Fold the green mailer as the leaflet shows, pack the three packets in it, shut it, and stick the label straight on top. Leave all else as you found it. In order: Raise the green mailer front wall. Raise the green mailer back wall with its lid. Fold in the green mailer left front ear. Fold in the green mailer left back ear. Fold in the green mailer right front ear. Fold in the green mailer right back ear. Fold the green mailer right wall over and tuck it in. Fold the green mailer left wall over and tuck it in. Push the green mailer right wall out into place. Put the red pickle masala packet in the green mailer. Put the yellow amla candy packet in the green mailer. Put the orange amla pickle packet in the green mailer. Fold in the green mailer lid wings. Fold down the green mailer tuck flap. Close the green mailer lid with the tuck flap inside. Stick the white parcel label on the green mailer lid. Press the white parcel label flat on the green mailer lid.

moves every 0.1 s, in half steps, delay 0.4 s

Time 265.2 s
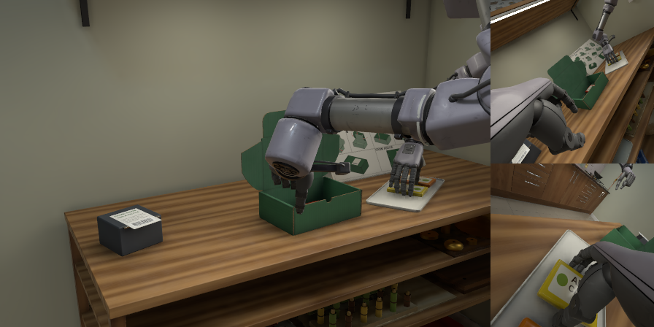C515 R630622620500600500446500416078t515501624i525593626m505593625r485592621l463590609e679517601 L527577477503593537492537408021t515479624i523428625m505456574r489460566l473462559e584518392

Rt500509501i500498501
Rt501514501i500496501m500498500r500498500
Rt501515500i500494500r500497500
Rt500513500m500496500
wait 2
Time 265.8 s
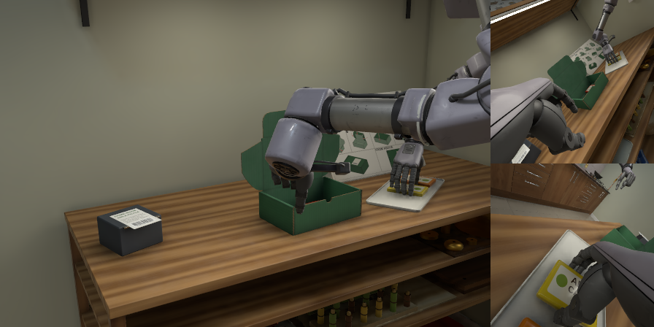C515 R630622620500600500446500416072t515503625i524590626m505590625r485590621l464586610e679517601 L527577477503593537492537408021t515479624i523428625m505456574r489460566l473462559e584518392

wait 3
R498472498
R491442495
R481424490500504498500
R464418477500508500500
R444424463498512500500
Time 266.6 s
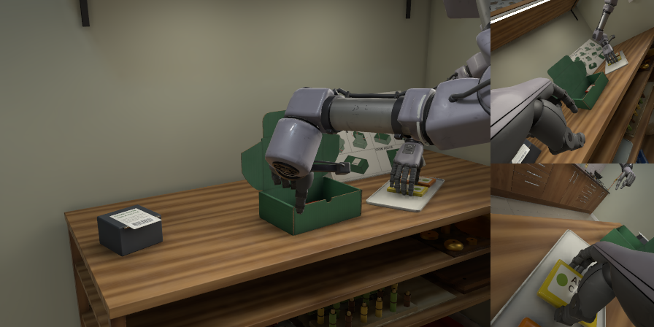C515 R629619620500600500446500416071t515505625i524590625m505590626r485590621l464585610e680515602 L527577476503593537492537408021t515479624i523428625m505456574r489460566l473462559e584518392

R431438454498516500500
R417462448498518500500
R410484444500520502500
R408496443500520502500
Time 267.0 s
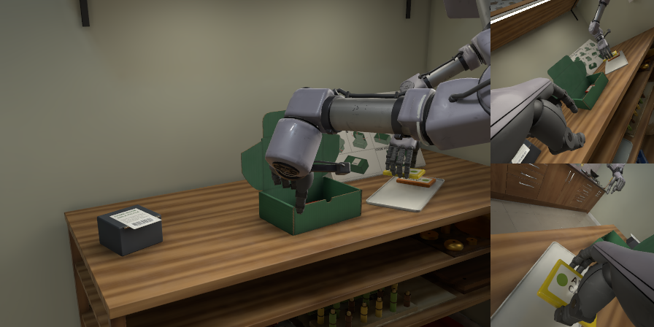C515 R622603615501600500442501419071t515505625i524590625m505590626r485590621l464586610e686500611 L527577477503593537492537408021t515479624i523428625m505456574r489460566l473462559e584518392

R406498445500520500500
R402500447500518500500
R403500449500518502500
R405500449500516502500
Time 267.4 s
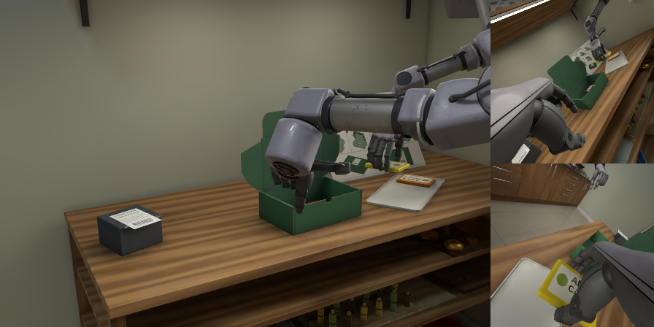C515 R604598603501600500431500428071t515505625i524590625m505590626r485590621l464586610e686512600 L527577477503593537492537408021t515479624i523428625m505456574r489460566l473462559e584518392

R405500449500516500500
R403500449500516500500
R403500451500516500500
R407508453502514500500
